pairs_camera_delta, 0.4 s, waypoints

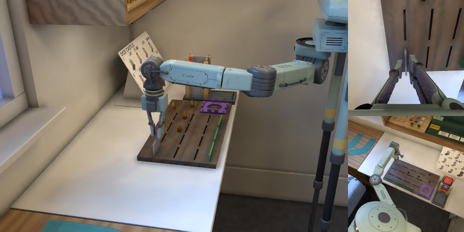R -64 57 1463, 3 90 43, 96 9 -25, 14. Base. Camera 770, -3 -90 -43

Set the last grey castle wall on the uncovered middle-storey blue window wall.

position x=-3 y=+7 z=-6 rotation rx=-0.5 ry=-1.3 rz=-0.3 | base forward=+0 left=+0 turn_left=+0.0
